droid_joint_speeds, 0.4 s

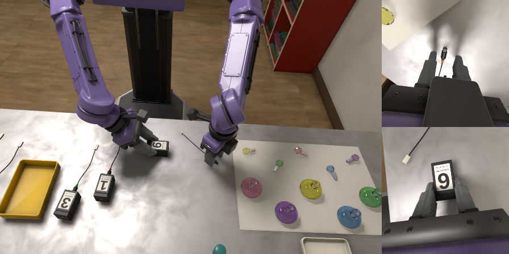R joints 94 -16 17 32 43 -63 109, 634 95 30, 1 61 -79, 100 -1 0, 35. L joints 103 17 32 47 119 75 -142, 659 277 30, 0 0 -100, 74 -67 1, 32. Torso joints 711. Camera 1052 163 682, -60 6 -80, -2 100 8

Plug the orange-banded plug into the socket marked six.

[0.00, 0.00, 0.00, 0.00, 0.00, 0.00, 0.00, 0.74, 0.03, 0.01, 0.00, 0.05, -0.01, -0.02, 0.03, 0.66, 0.000]
